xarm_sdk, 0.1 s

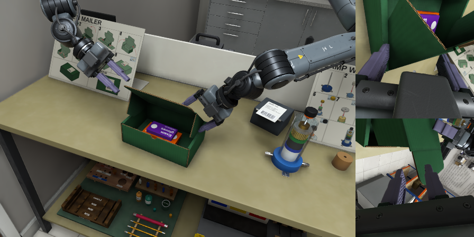R 438 -236 219, 18 83 -53, -45 55 70, 36. L 397 -11 122, -13 -63 -76, -18 -74 64, 88. Base. Camera 1032 44 599, -78 -13 -61, -23 97 8
right.set_servo_cartesian([438.2, -236.4, 219.1, 127.0, 28.3, -172.5])
right.set_gripper_position(327)
left.set_servo_cartesian([397.2, -10.8, 122.5, 139.9, -0.8, -12.9])
left.set_gripper_position(800)
base.move(0.0, 0.0, 0.0)

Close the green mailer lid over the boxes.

right.set_servo_cartesian([442.1, -218.9, 211.7, 125.9, 25.7, -174.6])
right.set_gripper_position(198)
left.set_servo_cartesian([394.7, -11.1, 112.6, 139.4, -0.7, -13.0])
left.set_gripper_position(816)
